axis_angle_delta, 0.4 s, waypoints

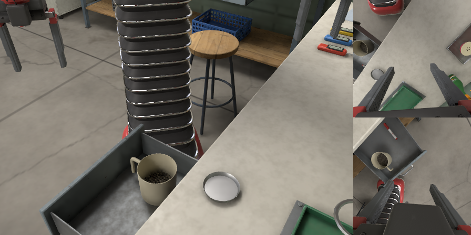R 645 -321 498, 0 0 -100, 0 -100 0, 80. L 648 297 511, 0 0 -100, 0 100 0, 80. Camera 1273 -143 840, -75 13 -64, 18 98 0

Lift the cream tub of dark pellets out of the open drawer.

right position: -0.1 0.0 0.0
left position: 0.6 -1.2 -1.9; rotation: -0.47 -0.06 -0.88 3.4
